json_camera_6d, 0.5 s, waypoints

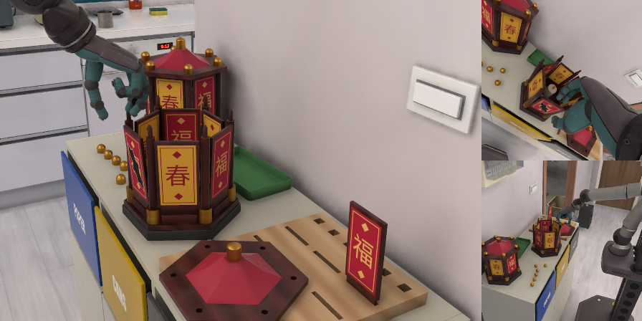R -206 -86 925, -1 91 42, 84 -22 50, 34, tips 15 22 124, 24 71 125, 6 72 125, -10 40 66, -21 39 60. Base. Camera 1450, 2 -91 -42
{"arm": {"position": [-0.206, -0.086, 0.925], "rotation": [-0.542, -0.361, 0.759, 0.840, -0.219, 0.496], "gripper": 0.034, "thumb": [0.015, 0.022, 0.124], "index": [0.024, 0.071, 0.125], "middle": [0.006, 0.072, 0.125], "ring": [-0.010, 0.040, 0.066], "little": [-0.021, 0.039, 0.060]}, "base": [0.000, 0.000, 0.000]}

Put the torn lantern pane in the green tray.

{"arm": {"position": [-0.182, -0.054, 0.957], "rotation": [-0.542, -0.361, 0.759, 0.840, -0.219, 0.496], "gripper": 0.034, "thumb": [0.015, 0.022, 0.124], "index": [0.024, 0.071, 0.125], "middle": [0.006, 0.071, 0.125], "ring": [-0.010, 0.040, 0.066], "little": [-0.021, 0.039, 0.059]}, "base": [0.000, 0.000, 0.000]}
